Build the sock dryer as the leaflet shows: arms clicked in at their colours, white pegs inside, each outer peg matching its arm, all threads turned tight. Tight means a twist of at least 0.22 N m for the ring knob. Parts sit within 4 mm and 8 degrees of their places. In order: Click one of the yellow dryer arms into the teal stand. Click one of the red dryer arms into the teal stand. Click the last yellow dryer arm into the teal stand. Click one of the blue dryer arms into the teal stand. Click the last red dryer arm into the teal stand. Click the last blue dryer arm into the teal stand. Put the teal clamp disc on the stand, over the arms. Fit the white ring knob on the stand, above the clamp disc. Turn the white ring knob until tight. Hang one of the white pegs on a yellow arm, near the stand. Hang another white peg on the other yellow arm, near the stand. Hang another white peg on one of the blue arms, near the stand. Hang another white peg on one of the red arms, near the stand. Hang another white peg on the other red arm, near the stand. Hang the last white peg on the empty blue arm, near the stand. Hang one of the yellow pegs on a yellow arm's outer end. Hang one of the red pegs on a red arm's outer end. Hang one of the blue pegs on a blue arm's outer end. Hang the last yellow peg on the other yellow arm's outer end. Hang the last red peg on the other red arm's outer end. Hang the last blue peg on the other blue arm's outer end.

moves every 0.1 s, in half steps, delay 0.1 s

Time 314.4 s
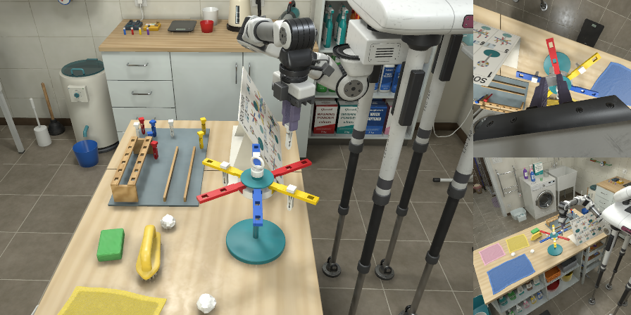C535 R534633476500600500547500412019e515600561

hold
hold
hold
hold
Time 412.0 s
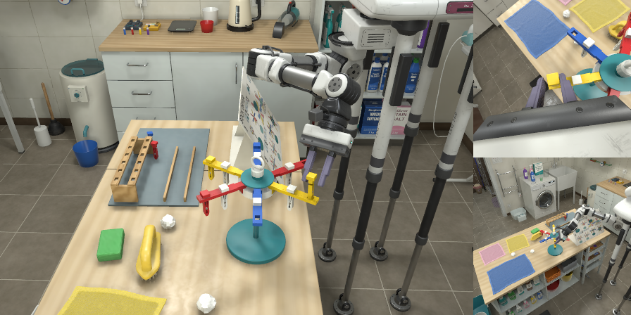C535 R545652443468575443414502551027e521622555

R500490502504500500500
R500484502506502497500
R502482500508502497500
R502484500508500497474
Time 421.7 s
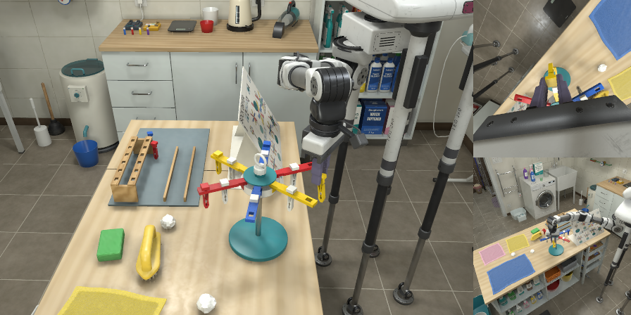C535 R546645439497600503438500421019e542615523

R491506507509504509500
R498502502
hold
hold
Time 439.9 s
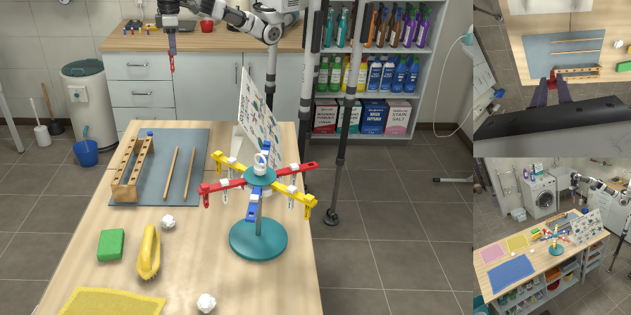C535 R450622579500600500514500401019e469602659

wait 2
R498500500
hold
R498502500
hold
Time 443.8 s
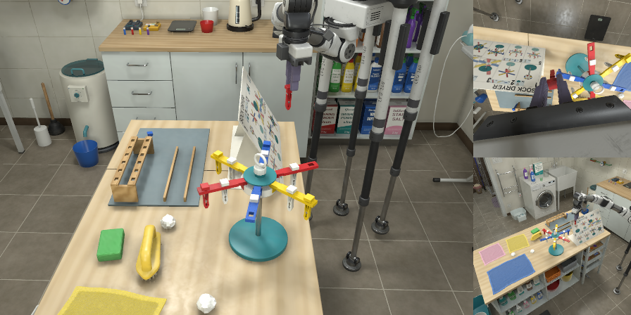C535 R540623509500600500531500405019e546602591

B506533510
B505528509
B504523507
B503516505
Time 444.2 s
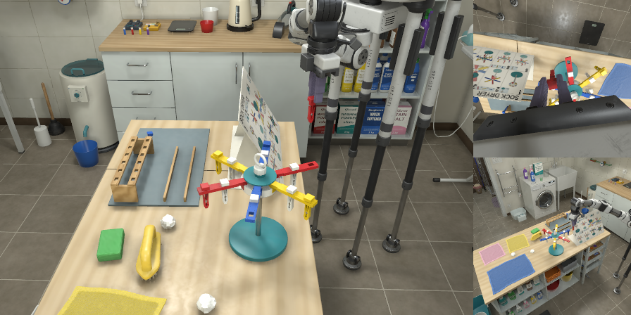C535 R552623493500600500533500406019e555602574

B502509503
hold
hold
hold
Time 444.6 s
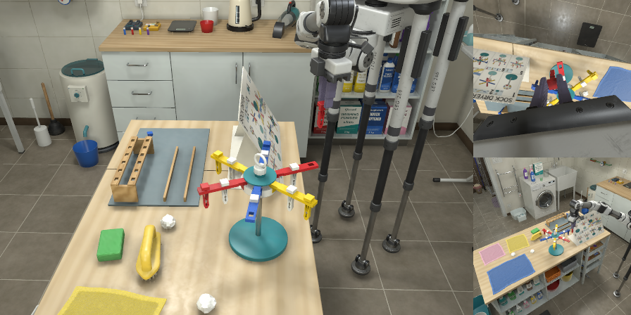C535 R557623486500600500535500406019e558602568

hold
hold
R498510496
R495522490
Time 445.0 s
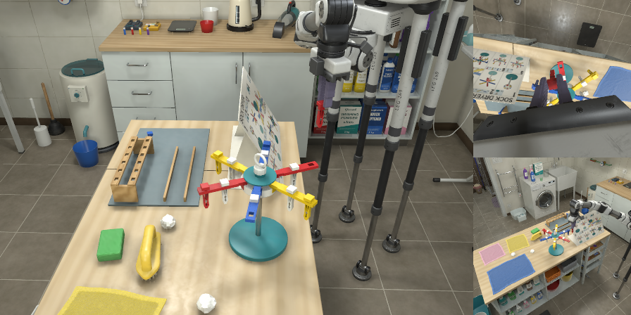C535 R556623487500600500535500406019e558602569

R490544481
R487566473
R485576469
R485572469500502500500
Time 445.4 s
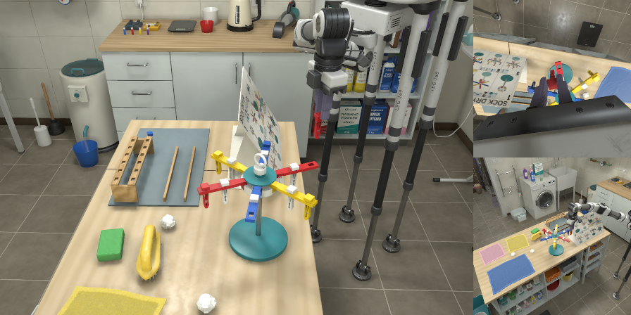C535 R555632483500600500534500406019e557607567

R489554477
R495534487
R497514494
R498504500
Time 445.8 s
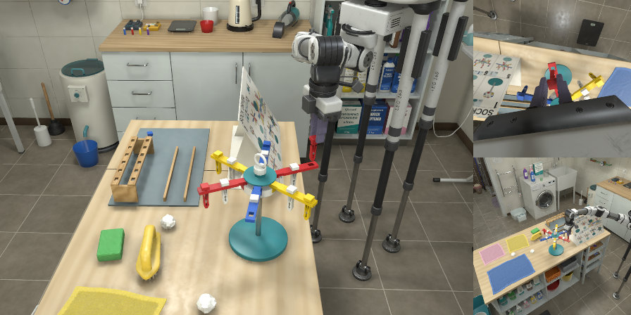C535 R552644478500600500534500406019e557613564

hold
hold
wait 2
R502506500
R502514500498498500500
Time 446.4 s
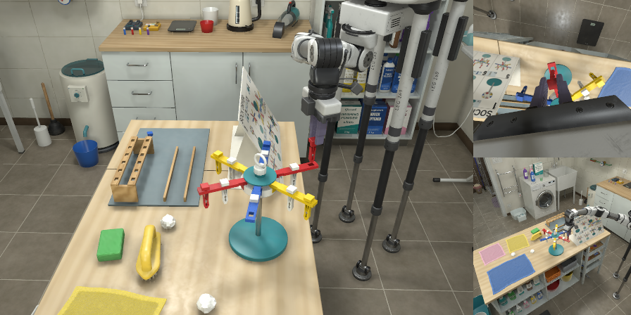C535 R552644478500600500534500406019e556613564

R502520500
R500524500500500500500
R500536500
R500546500
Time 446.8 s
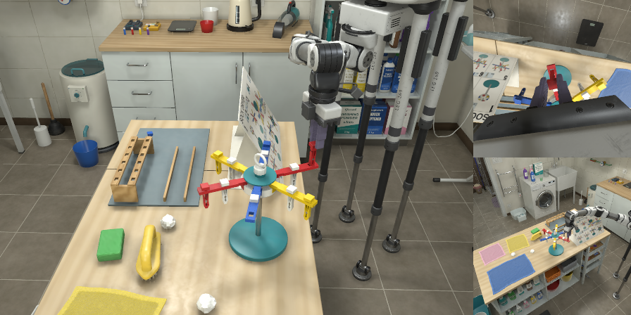C535 R552648478500600499534500406019e554615565

R500550500
R500548500
R500538500
R500524500
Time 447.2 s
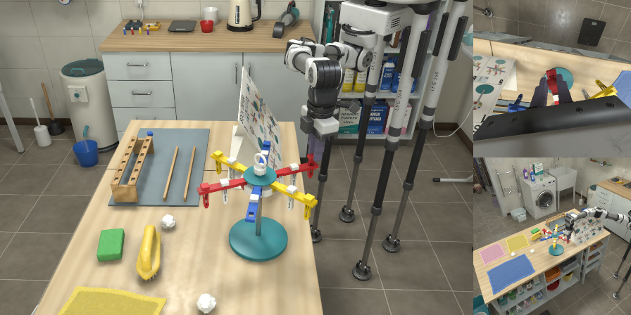C535 R552659478500600500534500406019e551620567

R500512500
hold
hold
hold
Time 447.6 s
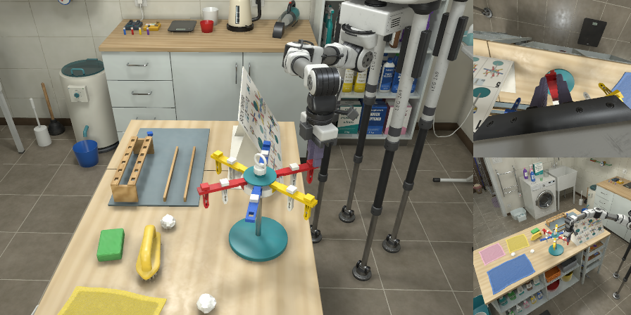C535 R552662478500600500534500406019e550622567

hold
hold
R500498500
hold
hold
hold
R500500500500500500511
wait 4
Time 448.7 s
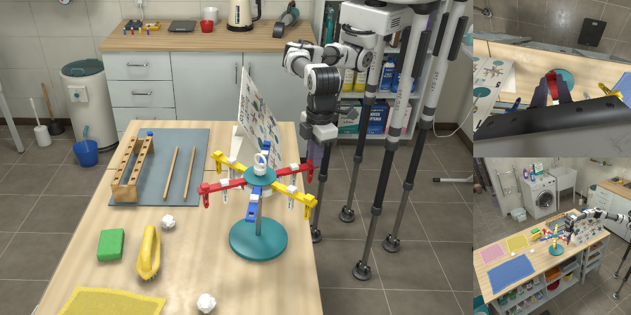C535 R552662478500600500534500406019e550622567

hold
R500496500
R500488500
R502472500
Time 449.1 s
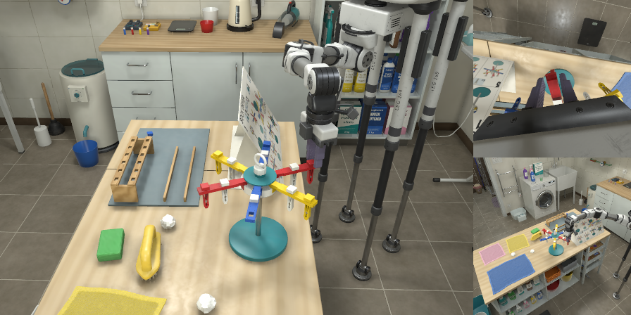C535 R552661478500600500534500406030e550621567

R502454500
R500442500
R500438500
R500450502
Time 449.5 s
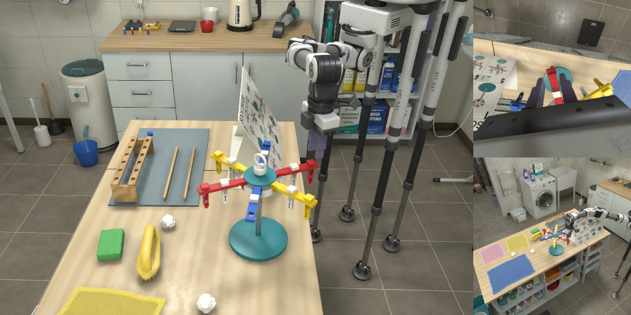C535 R552652478500600500534500406030e553617566

R500466500
R498482500
hold
hold
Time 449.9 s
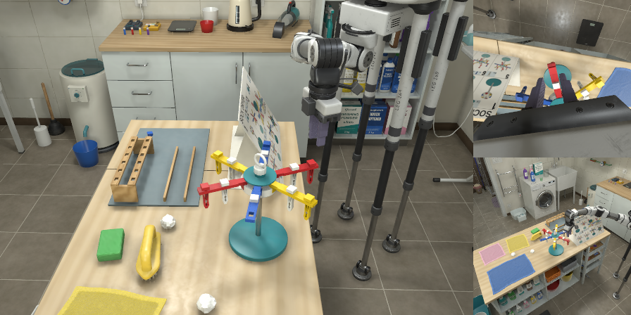C535 R552644478500600500534500406030e556613565

hold
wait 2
B499496500
B498489500
R500498502 B496482500
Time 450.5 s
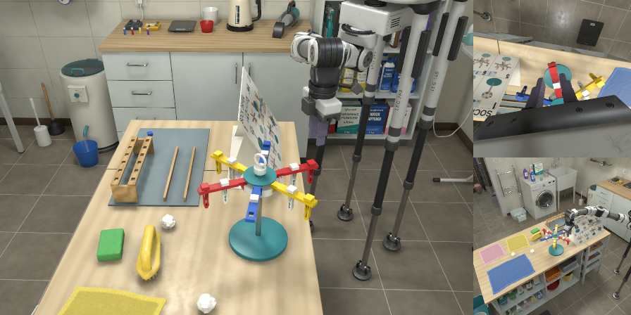C535 R552645479500600500534500406030e556613565

B495475500
B494469501
B493465501
B493463501
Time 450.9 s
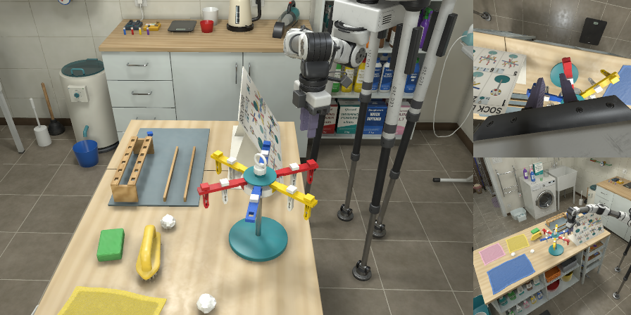C535 R547644489500600500534500406030e551613574

B492461500
B492461500
B492462501
B493465501
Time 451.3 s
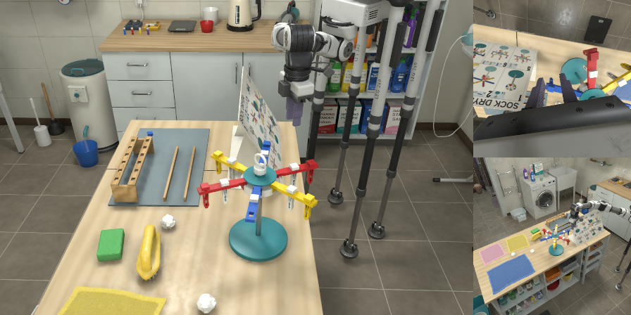C535 R539644505500600500534500406030e544613589

B494469501
B495475500
B496481500
B498488500
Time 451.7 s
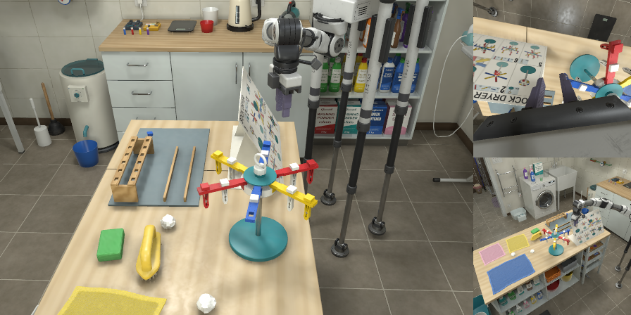C535 R534644516500600500535500406030e537613601

hold
B501496500
B503489500
B506480500
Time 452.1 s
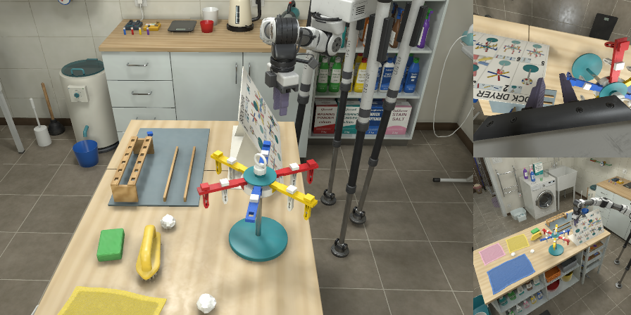C535 R532644518500600500535500406030e535613604

B508473500
B509467500
B510464500
B510462500
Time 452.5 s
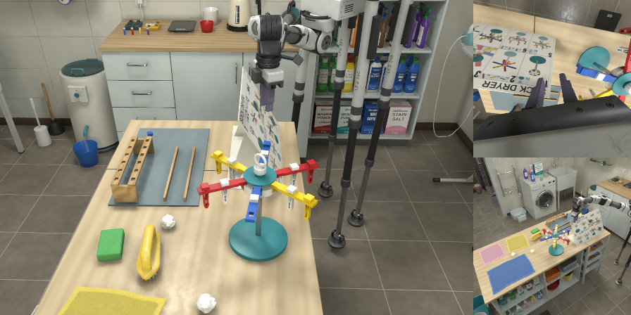C535 R522644526500600500535500406030e526613611

B510462500
B510465501
B509469501
B508475500
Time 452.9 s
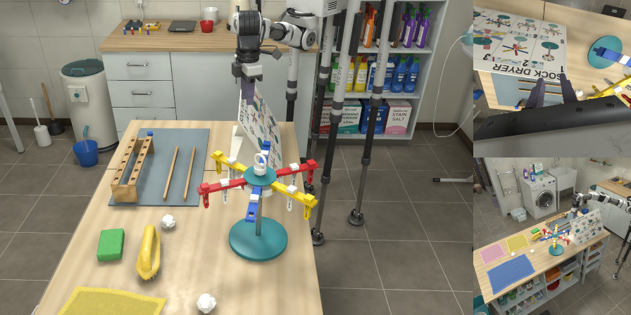C535 R508644535500600500535500406030e513613621

B505481500
B503489500
B503495500
B509493500
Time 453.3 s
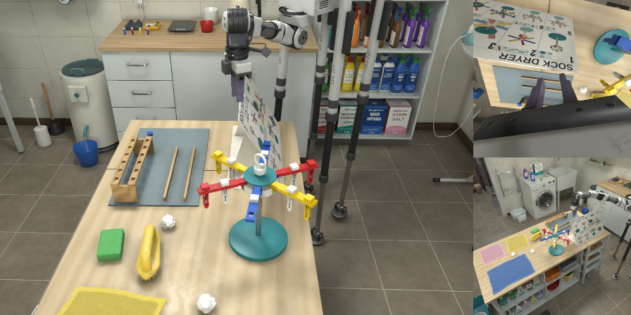C535 R502644540500600500535500406030e505613626

B518485500
B522481500
B518485500
hold
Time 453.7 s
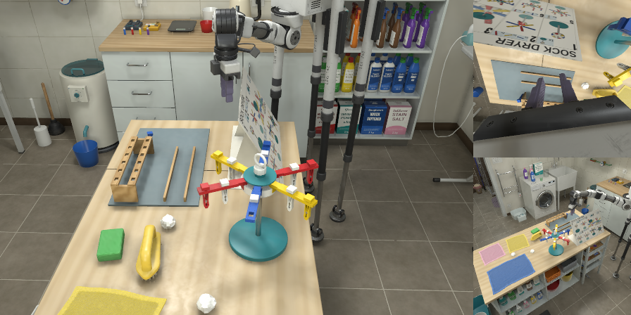C535 R492644540500600500535500406030e497613626

hold
hold
hold
hold
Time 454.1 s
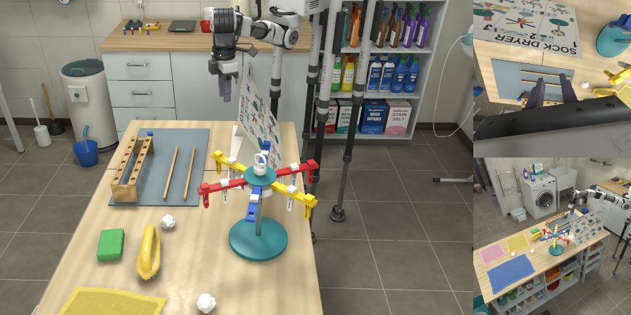C535 R492644540500600500535500406030e495613626

hold
hold
hold
hold
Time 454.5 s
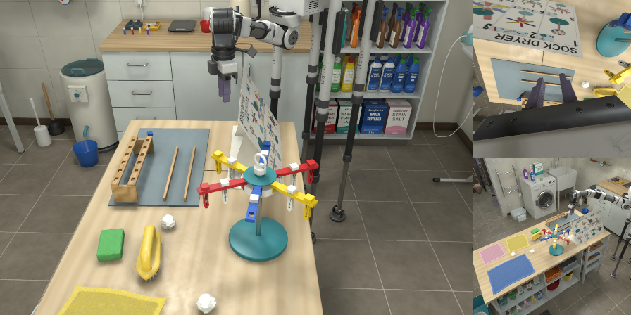C535 R492644540500600500535500406030e495613626

R490504505500506500503
R479510512500512500500
R460524524500522500500
R441536534500534500500
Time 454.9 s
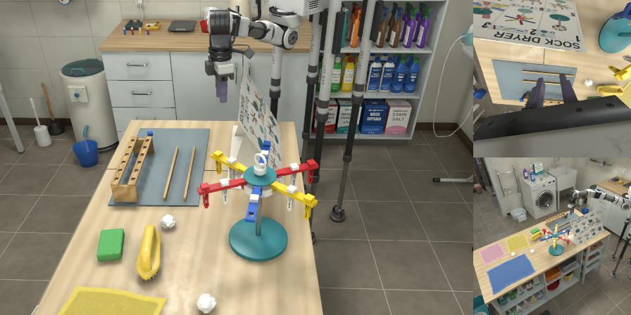C535 R489646541500600500529500404030e493614627

R426544542500544500500
R421548547500548500500
R417550549500548500500
R417552549500548500500
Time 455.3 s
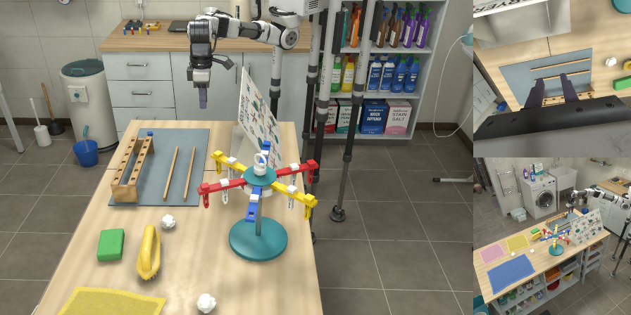C535 R473656551499600500496500400033e483617637

R417552549500548500500
R417550549500550500500
R417550549500550500500
R419550547500548500500
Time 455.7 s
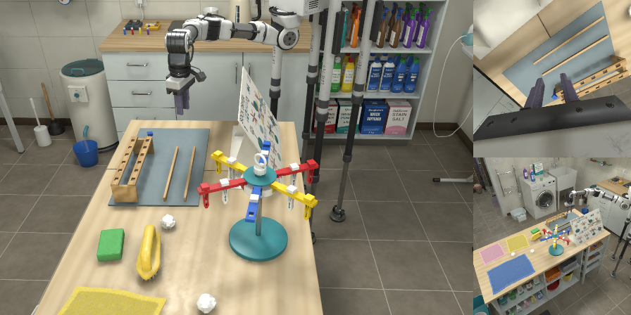C535 R455667561500600500460500408033e474623647

R419552549500548500500
R417550549500548500500
R417550549500548500500
R419550547498548500500
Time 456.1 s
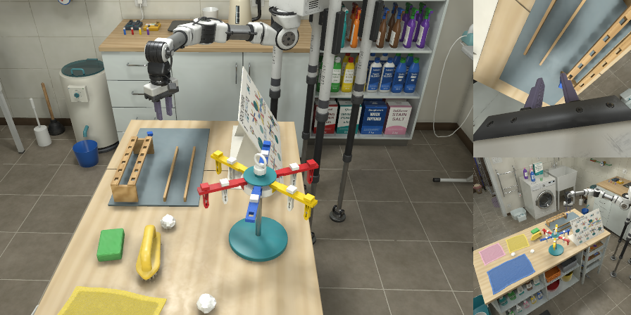C535 R437678572500600500430500429033e470628655

R426548542498544500500
R440546537500538500500
R464538522500522502500
R485530508500508502500
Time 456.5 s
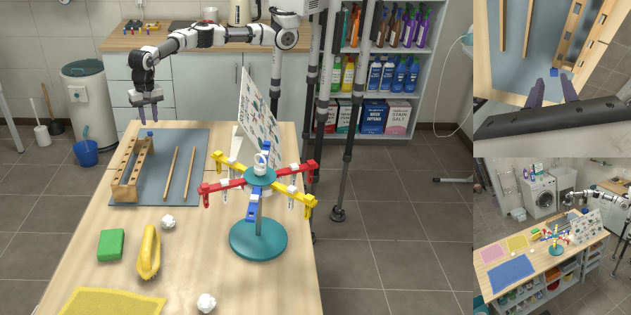C535 R422688580501600500411500454033e467634659

R496514500
R500504500
hold
hold
hold
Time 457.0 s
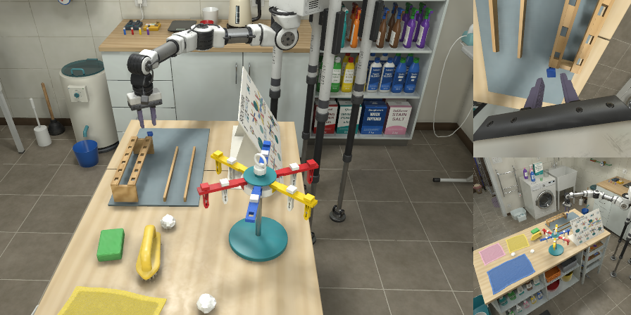C535 R421691581500600500411500455033e467635659

hold
hold
R502502498
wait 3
R500510502500510500500
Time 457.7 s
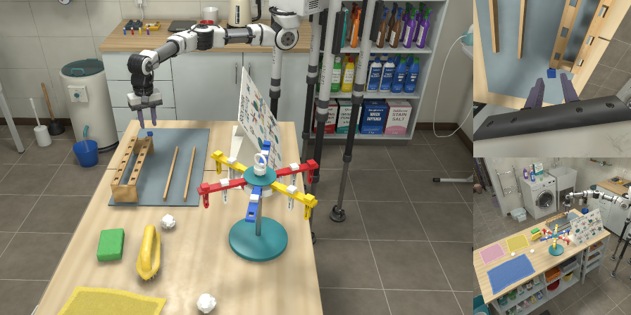C535 R421691581500600500411500455033e467636659

R500520502500518500500
R500530502500520500500
R500532502500518500500
R500530502500510500500
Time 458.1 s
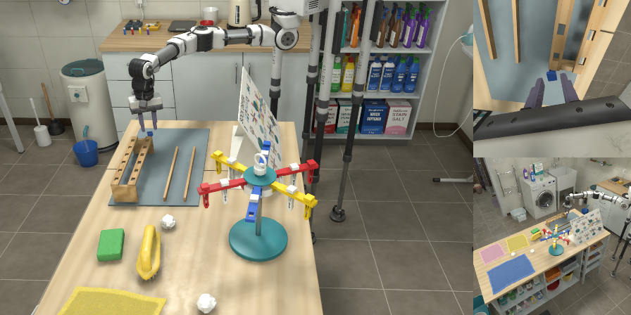C535 R421696581500600500406500466033e467637659

R500522500
R500512500
hold
R500500500
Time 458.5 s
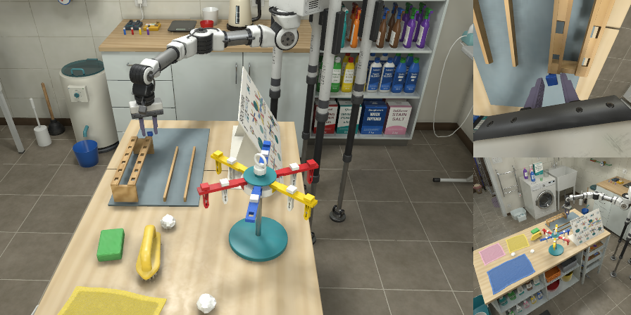C535 R421700581500600500405500469033e466640660

R500500500500500500467
hold
hold
hold
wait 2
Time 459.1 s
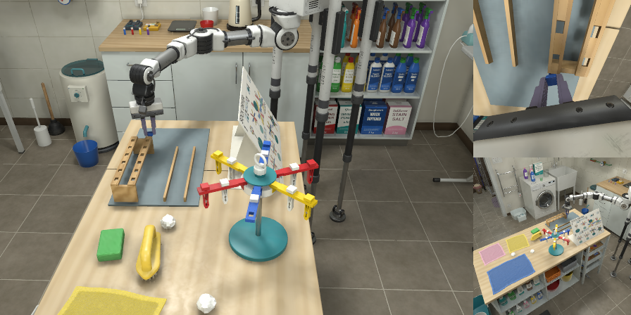C535 R421700581500600500405500469019e466640660

R500498500
R500488500
R500474500
R500458500
R502448500
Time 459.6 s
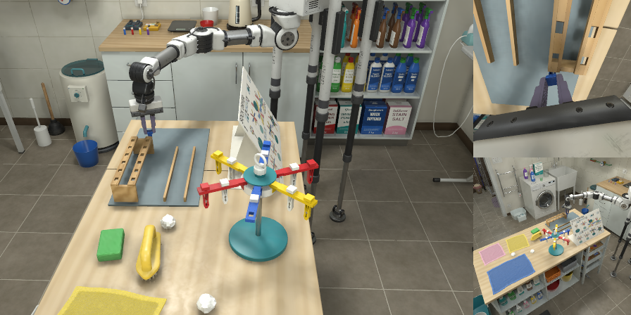C535 R421697581500600500405500469019e467638660

R502442500
R500442500
R497436508500498500500
R492430523500494500500
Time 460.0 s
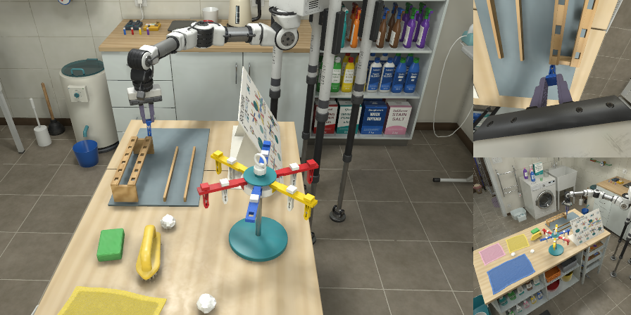C535 R422685581500600500405500469019e467632659

R485432552500488500500
R478440577500480498500
R471444590500476498500
R474442591502476500500
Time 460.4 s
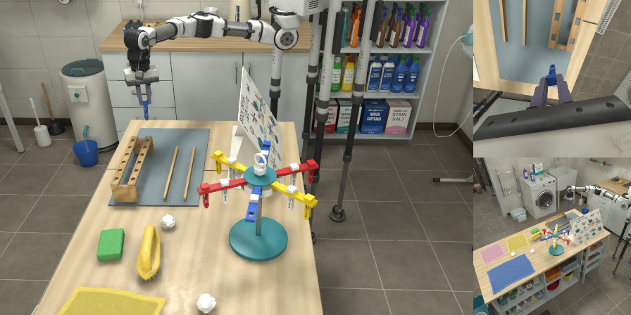C535 R418671591500600500408500460019e466625668

R475442589502476500500
R473442589500476500500
R474444591500478498500
R473442589502478498500
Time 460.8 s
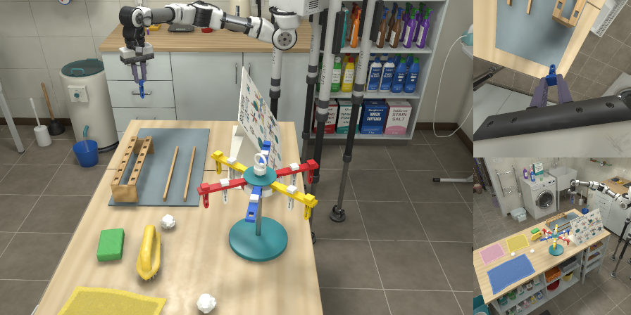C535 R413659611500600500417499444019e465619682

R473444589502476500500
R473444589500476500500
R473444589500476500500
R475442589502476500500
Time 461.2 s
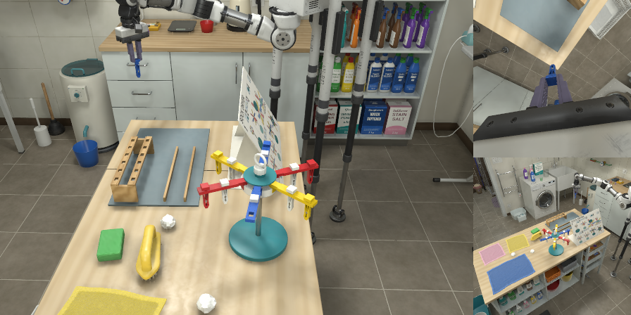C535 R407646631500600500429500430019e467614693

R477446581502478500500
R479454571500482500500
R485470552500488500500
R491484531500492500500
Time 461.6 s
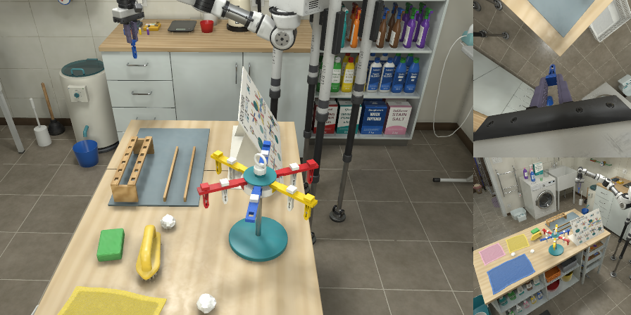C535 R401634648500600500441500419019e469609698

R496492515
hold
hold
hold
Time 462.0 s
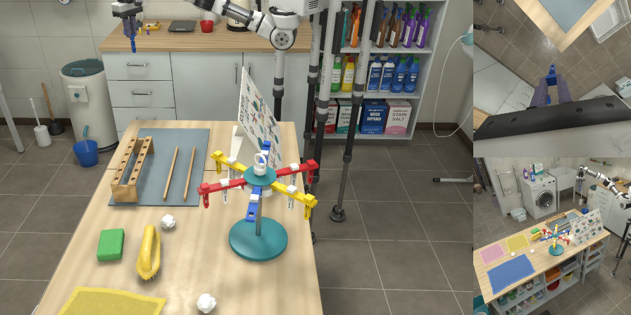C535 R400632653500600500444500417019e470608699

B498501495
B493505481
B486510464
B482513453
B482513453
